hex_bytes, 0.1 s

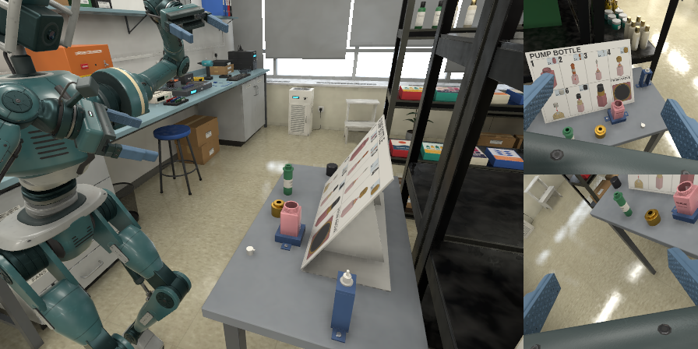R -257 198 561, 63 48 61, 51 34 -79, 110. L -141 4 814, 74 36 -57, -66 17 -74, 110. Base. Camera 499, -1 46 89, 100 3 0

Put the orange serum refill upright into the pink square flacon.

8008008008008008000008008008008008008000008DD8CE805
